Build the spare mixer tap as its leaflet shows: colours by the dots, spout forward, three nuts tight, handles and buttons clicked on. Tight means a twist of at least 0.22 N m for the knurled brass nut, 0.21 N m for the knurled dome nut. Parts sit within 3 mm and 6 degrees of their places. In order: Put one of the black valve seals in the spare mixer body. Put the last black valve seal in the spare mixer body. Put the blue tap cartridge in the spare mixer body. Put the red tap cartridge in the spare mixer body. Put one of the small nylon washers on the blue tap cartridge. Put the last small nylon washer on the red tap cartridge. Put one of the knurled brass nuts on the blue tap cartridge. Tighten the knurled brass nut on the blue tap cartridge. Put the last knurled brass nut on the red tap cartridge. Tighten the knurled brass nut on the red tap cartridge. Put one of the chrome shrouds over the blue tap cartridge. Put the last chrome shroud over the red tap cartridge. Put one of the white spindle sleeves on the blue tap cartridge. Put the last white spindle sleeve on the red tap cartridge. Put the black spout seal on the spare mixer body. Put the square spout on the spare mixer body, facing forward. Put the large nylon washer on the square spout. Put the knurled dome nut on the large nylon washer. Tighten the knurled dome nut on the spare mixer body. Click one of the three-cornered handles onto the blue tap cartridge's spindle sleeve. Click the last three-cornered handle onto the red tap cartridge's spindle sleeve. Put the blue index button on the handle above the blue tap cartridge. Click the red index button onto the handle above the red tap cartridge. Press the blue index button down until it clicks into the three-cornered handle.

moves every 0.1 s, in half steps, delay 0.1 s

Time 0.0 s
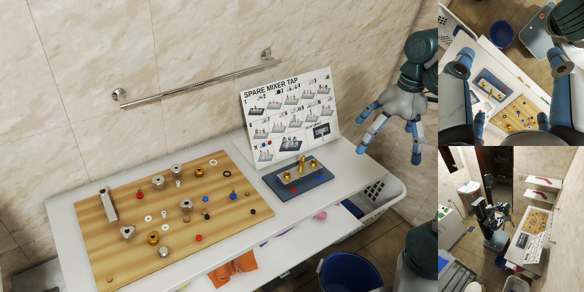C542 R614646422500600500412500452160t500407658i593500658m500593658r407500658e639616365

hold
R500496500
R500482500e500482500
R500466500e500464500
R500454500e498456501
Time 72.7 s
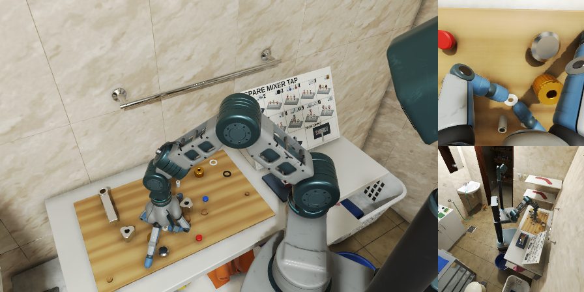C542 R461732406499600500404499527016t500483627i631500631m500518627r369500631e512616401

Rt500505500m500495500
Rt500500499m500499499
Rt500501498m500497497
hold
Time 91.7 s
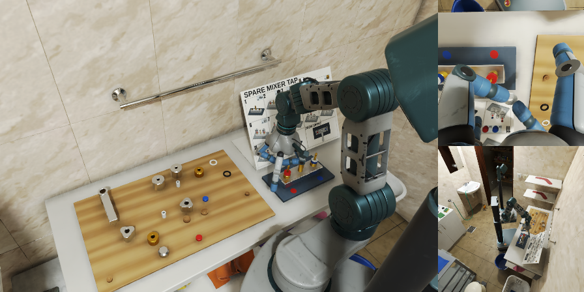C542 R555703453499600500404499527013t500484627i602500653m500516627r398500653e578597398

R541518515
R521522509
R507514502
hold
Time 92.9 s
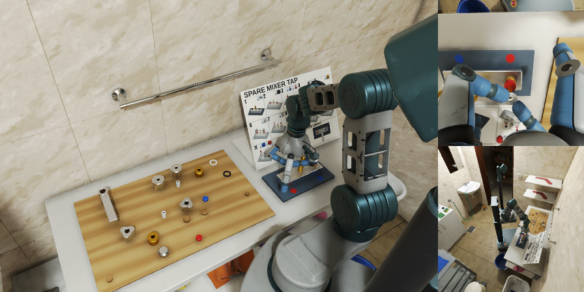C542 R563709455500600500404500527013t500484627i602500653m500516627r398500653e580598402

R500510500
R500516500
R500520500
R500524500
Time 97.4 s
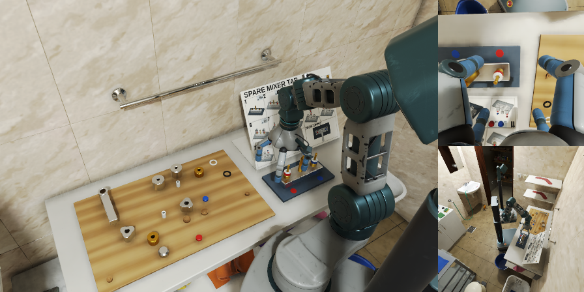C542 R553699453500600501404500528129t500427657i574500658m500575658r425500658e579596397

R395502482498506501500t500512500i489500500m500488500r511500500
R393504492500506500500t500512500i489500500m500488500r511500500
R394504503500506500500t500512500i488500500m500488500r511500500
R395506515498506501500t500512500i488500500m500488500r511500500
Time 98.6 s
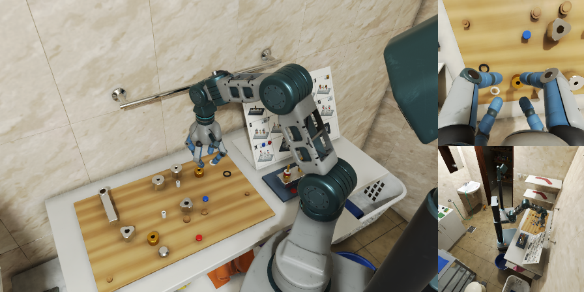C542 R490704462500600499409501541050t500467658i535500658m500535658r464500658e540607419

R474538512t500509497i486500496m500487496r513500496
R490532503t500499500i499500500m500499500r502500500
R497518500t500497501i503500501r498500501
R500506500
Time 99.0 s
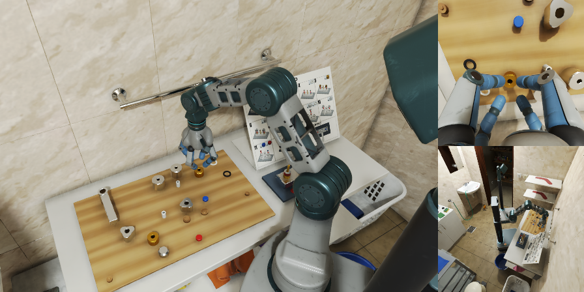C542 R485711464500600499409500541039t500471657i527500656m500528656r472500656e533612423

hold
hold
R501508502
R501518502
R501522504
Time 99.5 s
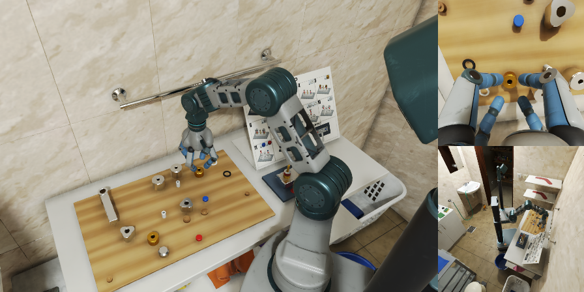C542 R485712465500600500409500541044t500468657i532500657m500531657r468500657e533612423

R501522504
R500522503
R502524499
R500524500
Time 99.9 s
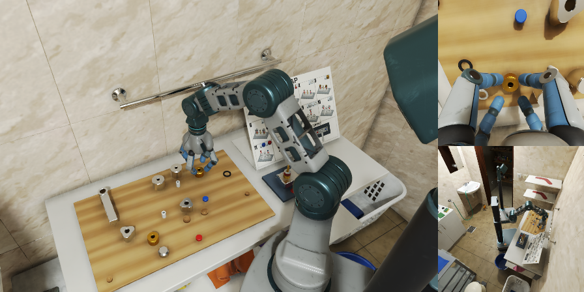C542 R485717465500600500409500541044t500468657i532500657m500532657r468500657e531614425

R500524500
R500520500
R500516500
hold
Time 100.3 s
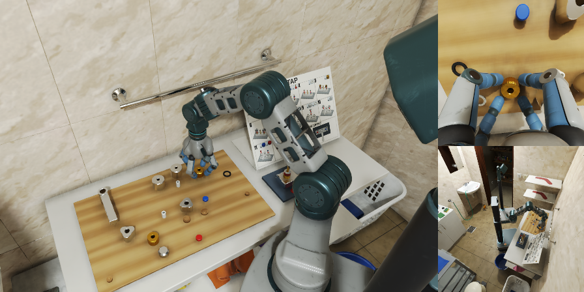C542 R485722465500600500409500541044t500468657i532500657m500532657r468500657e530616426

hold
hold
Rt500505500i496500500m500496500r504500500
hold
Rt500505500i496500500m500496500r504500500
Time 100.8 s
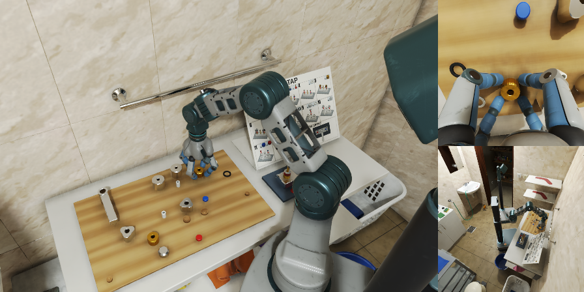C542 R485723465500600500409500541043t500469657i531500657m500531657r469500657e529616427

Rt500505500i496500500m500496500r504500500
Rt500501500i496500500m500496500r504500500
Rt500499500i496500500m500496500r504500500
Ri496500500m500501500r504500500
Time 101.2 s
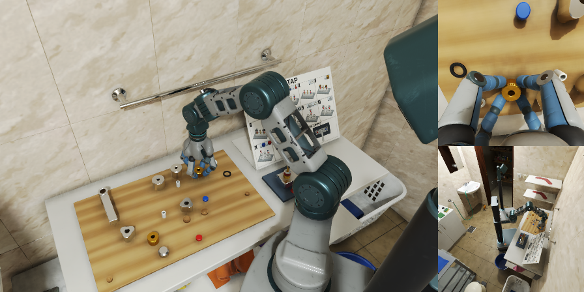C542 R485723465500600500409500541032t500475658i526500657m500526657r474500657e529616427

Rt500503499i497500499m500497499r503500499
Rt500509497i488500495m500488495r511500495
Rt500514494i480500490m500479490r519500490
Rt500514493i478500488m500478488r522500488
R500494500m500478489r521500489
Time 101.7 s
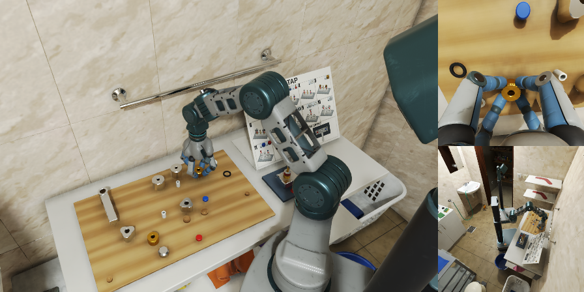C542 R485723465500600500409500541028t500477657i524500657m500524657r476500657e529616427

R500488500t500509496i485500493m500485493r514500493
R500478500e510494493
R502474499e510492493
R502470499e510490493
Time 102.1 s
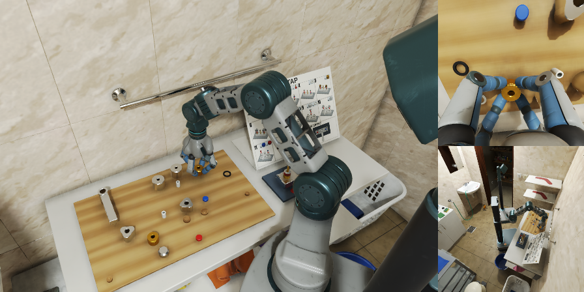C542 R485720465500600500409500541028t500477656i524500657m500524657r476500657e530616426

R499472498t500510496i483500492m500483492r517500492e508494494
R497472500t500512495i481500491m500481491r519500491e505490494
R500474500t500513494i479500489m500479489r521500489e506492495
R500482500r521500490e505494496
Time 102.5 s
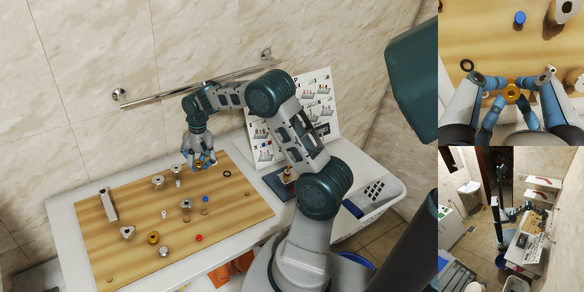C542 R485714465500600500409500541028t500477656i524500657m500524657r476500657e532614424

hold
hold
hold
R520496497
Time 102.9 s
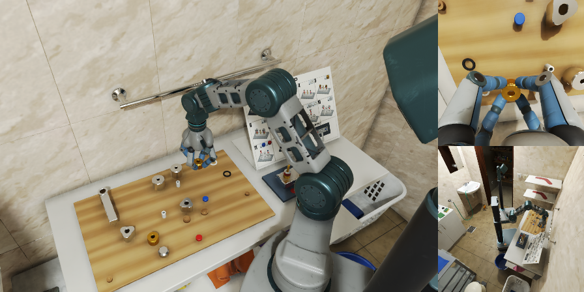C542 R485713465500600500409500541028t500477656i524500657m500524657r476500657e533613424

R540492493500496500500
R562486490500494500500
R577482486500492500500
R591480486500488500500
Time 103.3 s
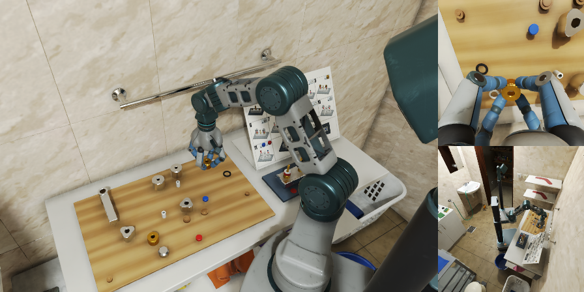C542 R494711464500600500408500538028t500477656i524500657m500524657r477500657e539610422

R601478483499486498500
R604478483499486498500
R603478485499484498500
R602478487499482498500
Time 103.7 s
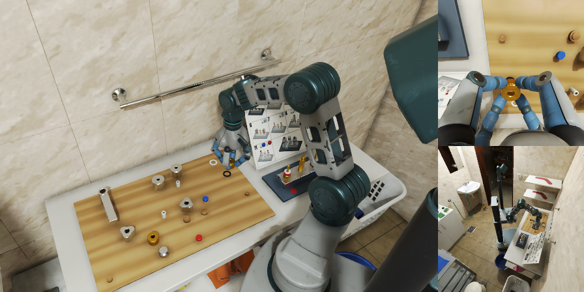C542 R516706460500600500404500529028t500477656i523500657m500524657r476500657e554603415

R603476489500482500500
R604476493500484500500
R603476499499484498500
R604476506499482498500e555496470
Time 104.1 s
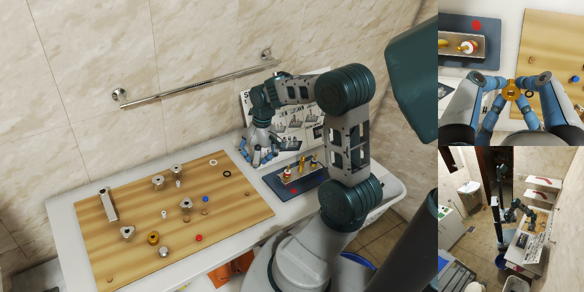C542 R538701458499600501401499516028t500477656i523500657m500524657r476500657e568599406

R603474512499482498500e552500472
R603474516499484498500
R601474523500484500500
R597474528500484500500
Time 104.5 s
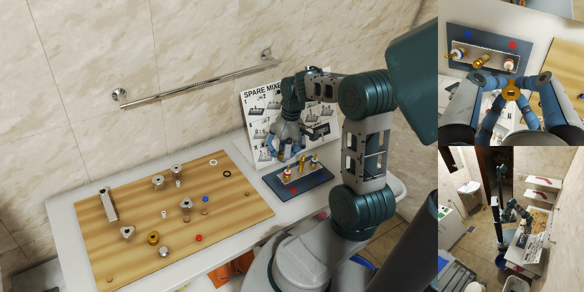C542 R560696461500600500400500503028t500477656i523500657m500524657r476500657e579598400

R597474531500486500500
R594480533500488497500
R588490532500488497500
R570508525
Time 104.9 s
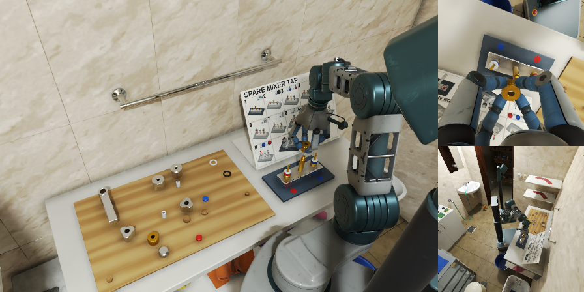C542 R580691468500600500400500493028t500477656i523500657m500524657r476500657e586598401

R553524518500494500500
R531532512
R514530505
R503518500
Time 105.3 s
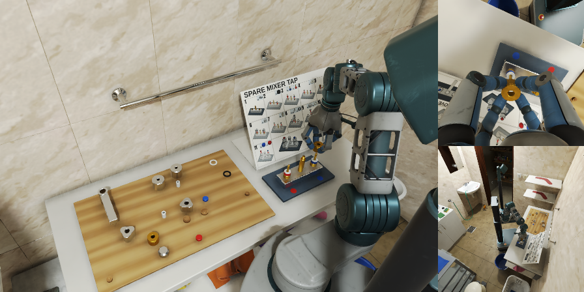C542 R590696471499600499401499489028t500477656i523500657m500524657r476500657e589601405

hold
hold
R497504500
R497510500
R497512500
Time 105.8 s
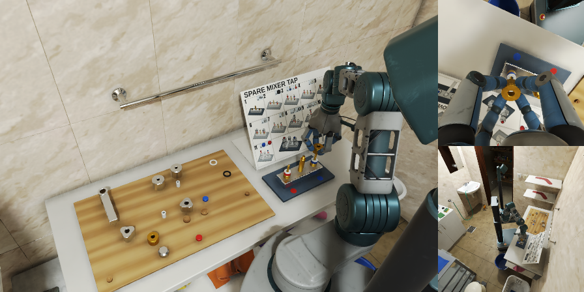C542 R590698471500600500401500489028t500477656i523500657m500524657r476500657e590601406

R499510498
R499508498
R500508500
R500516500
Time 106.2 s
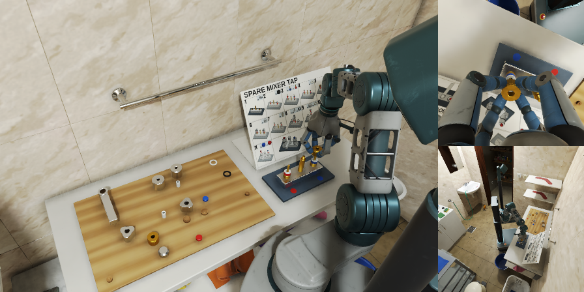C542 R590701471500600500401500489028t500477656i523500657m500524657r476500657e589602407

R500524500
R500528500
R500528500
R500528500
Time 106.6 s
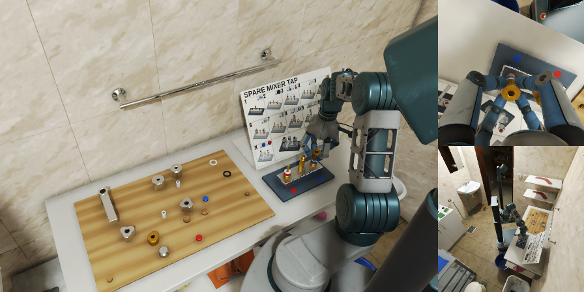C542 R590705471500600500401500489028t500477656i523500657m500524657r476500657e589603409

R500526500
R500522500
R500514500502508499500e502508503
R498508501502542499500e503508500
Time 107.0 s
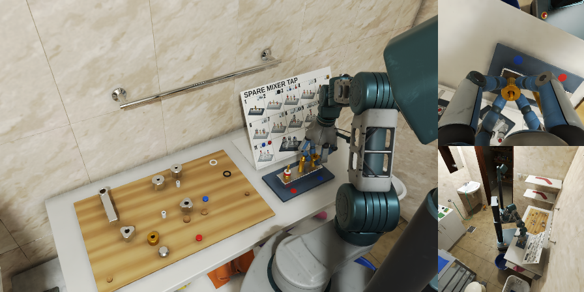C542 R590711471500600500401500489028t500477656i523500657m500524657r476500657e589605412

R498504501500580500500
R498504501500600500500
R498504501500598500500
R498504501500564500500
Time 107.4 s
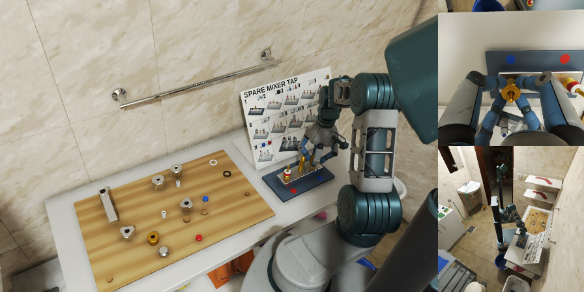C542 R590711471500600500407500536028t500477656i523500657m500523656r476500657e589605412

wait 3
Rt500507497i489500495m500489495r511500495
Rt500501500i501500500m500501500r501500500
Rt500498500i502500500m500502500r498500500
Rt500497500i503500500m500503500r497500500
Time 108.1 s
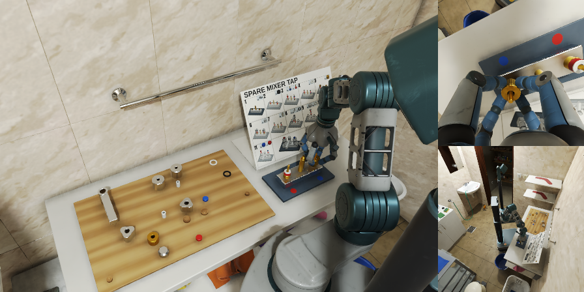C542 R590711471500600500420500560029t500476657i524500657m500524657r476500657e589604412

hold
R500500500500502500500
R500494500
R502482499
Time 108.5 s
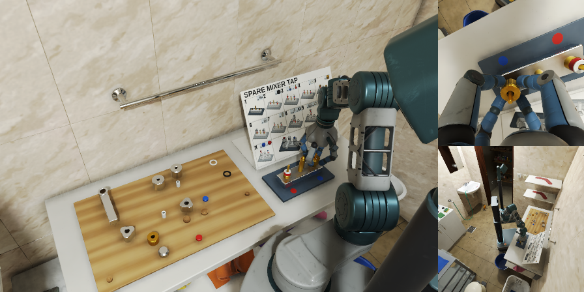C542 R590712471500600500421500561035t500473657i527500657m500527657r473500657e589605412

R500474497
R499470498
R500478500t500499500i501500500m500501500r499500500
R500490500i502500500r498500500
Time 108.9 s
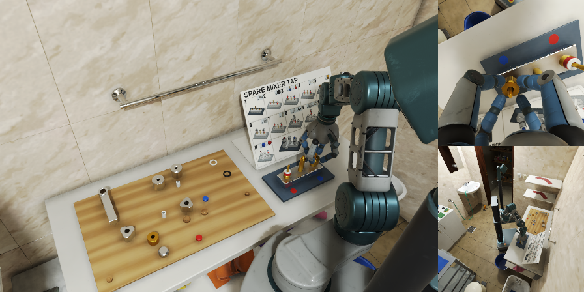C542 R590707471500600500421500561035t500473657i527500657m500527657r473500657e589603410

R500498500t500498501m500502501
hold
hold
Rt500505500i491500500m500495500r509500500
hold
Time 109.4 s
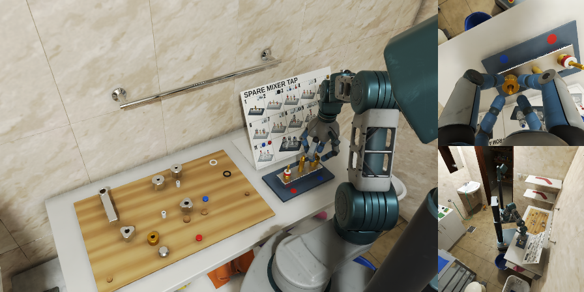C542 R590706471500600500421500561039t500471658i529500657m500529658r471500657e589603410

Rt500505500i496500501m500495500r504500501
Rt500505500i497500500m500495500r503500500
Rt500503499i496500499m500496499r504500499
Rt500511495i482500492m500483492r518500492
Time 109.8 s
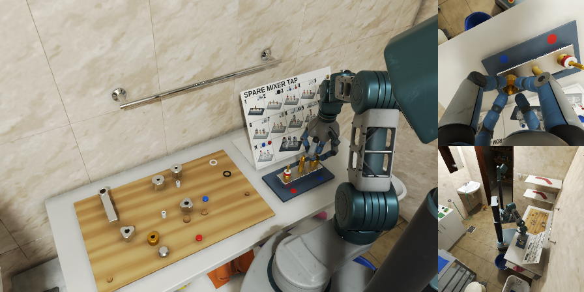C542 R590706471500600500421500561027t500477658i522500657m500523657r478500657e589603410

Rt500504499i494500498m500494498r506500498
Rt500509496i488500493m500487493r512500493
R500504500t500497501i502500501m500502501r498500501
R500514500t500495503i509500504m500507504r491500504
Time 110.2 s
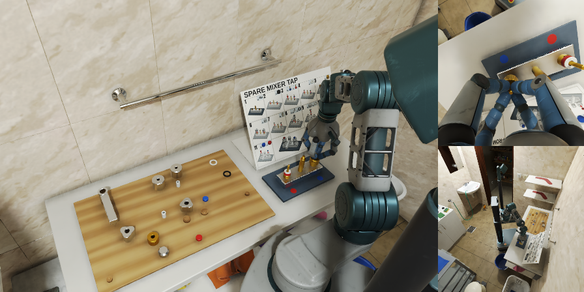C542 R590706471500600500421500561009t500485655i512500654m500513653r488500654e589603410

R500516500500522500500i512500506m500510506r488500506
R500510500500564500500i508500504m500507504r492500504
R500510500498594501500i509500504r491500504
R500512500498604501500i510500504m500508503r490500504e501504504
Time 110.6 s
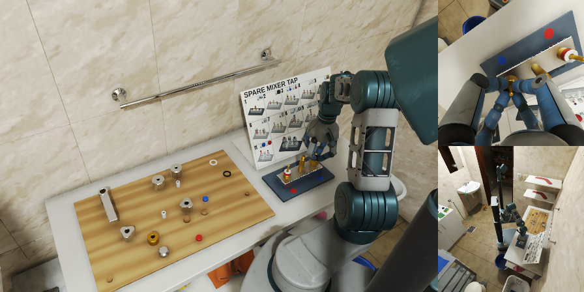C542 R590707471500600501435500576016t500480657i515500655m500515655r485500655e589603411

R500512500500606500500i511500505m500509504r489500505
R500512500500606500500i511500505m500510504r488500505
R500512500498606501500i512500505m500506503r488500505
R500512500498606501500i513500506m500499500r487500506
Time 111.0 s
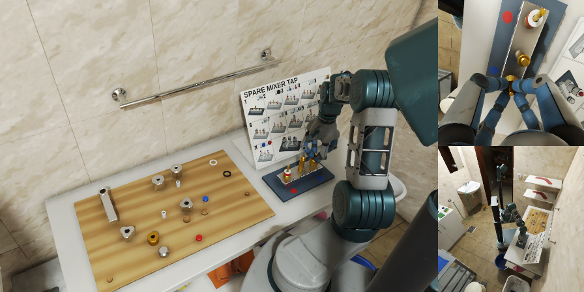C542 R590707471500600501505499600023t500480658i516500655m500522658r485500655e588602411

R500512500498606501500i514500506m500497499r486500506
R499510498498606501500i502500501r485500506e499500506
R499512498500606500500i495500498m500498499r484500506e501502504
R500512497500606500500i493500497
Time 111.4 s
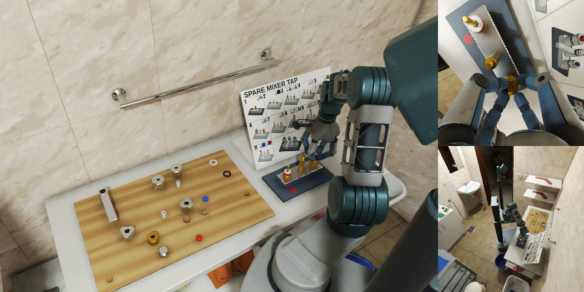C542 R590707471500600500573500568022t500480658i527500661m500521658r483500656e587601412

R499512496498604501500r484500506
R499512496498604501500
R499512496500606500500r483500506
R496512495500606500500
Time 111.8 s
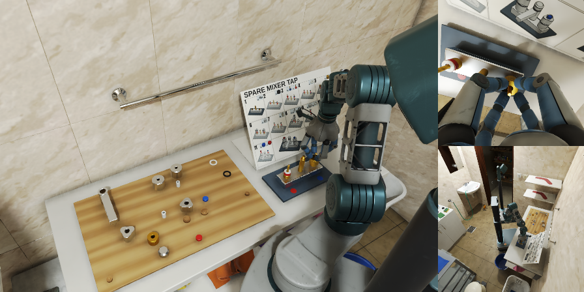C542 R590707471500600500600500498022t500480658i521500658m500521658r483500656e586601413

R496512495500606500500r482500507e495500504
R496510498500606500500r481500507e497500502
R496510498500606500500
R494510499500604500500r480500508
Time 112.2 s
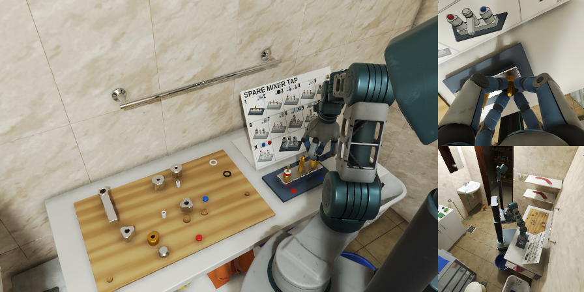C542 R591707471500600500570500429022t500480658i521500658m500521658r483500656e585600413

R494510499500582500500
R494510499500542500500r479500508
Rr478500507
hold
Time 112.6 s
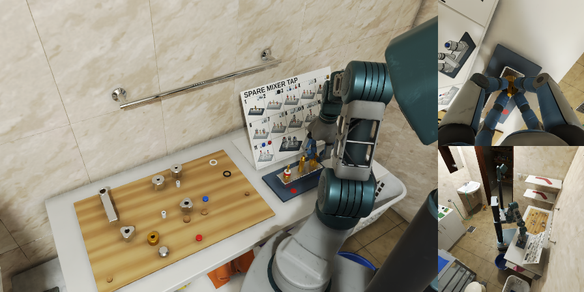C542 R591707471499600500521500402022t500480658i521500658m500521658r483500657e583599413

Rr477500507
R494506499
R494494499r476500507
R496488501500474497500r495500501
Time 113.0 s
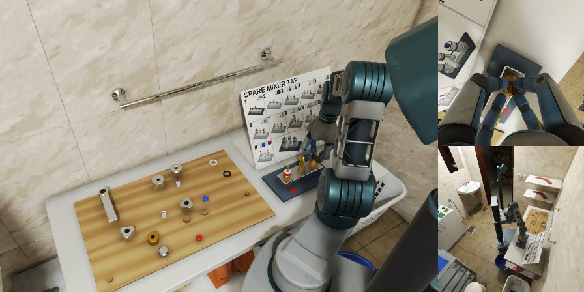C542 R590707471499600500521500402022t500480658i521500658m500521658r468500662e583599413

R500488500502430499500r513500496
R500496500500400500500r517500495
R501500502500390500500r512500496e515506497
R500500500500386500500
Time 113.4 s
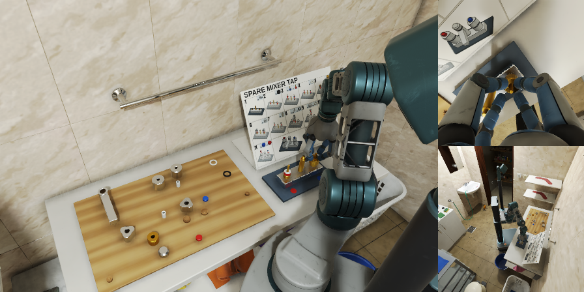C542 R590705471500600500568500426022t500480658i521500658m500521658r476500659e583599412

R500500497500386500500
R500500500500388500500
R500500500500388500500
R500500500500386500500e512506496
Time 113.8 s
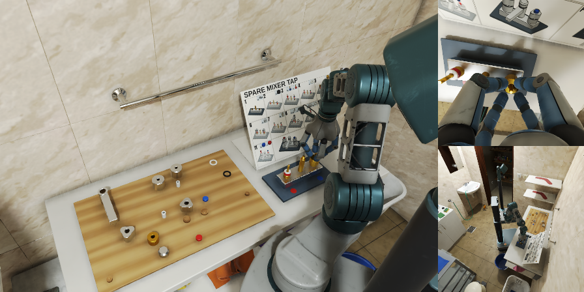C542 R590705471500600500600500500022t500480658i521500658m500521658r479500658e585600411

R500500500500386500500
R500500500500388500500
R498500501500388500500
R500500500500388500500
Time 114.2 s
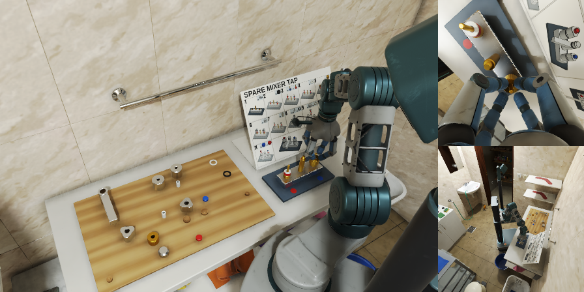C542 R590705471500600500567500574022t500480658i521500658m500521658r479500658e587601410

R502500499500388500500
R500500500500386500500e508508497
R498502501500386500500
R500500500500388500500
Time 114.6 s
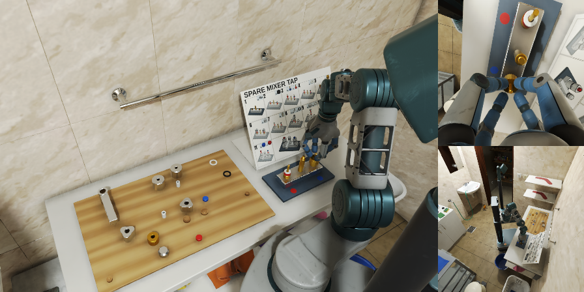C542 R590705471500600500490500599022t500480658i521500658m500521658r479500658e588601410

R500500500500388500500
R500500500499386498500
R500500500500386500500
R500500500500388500500e506508495
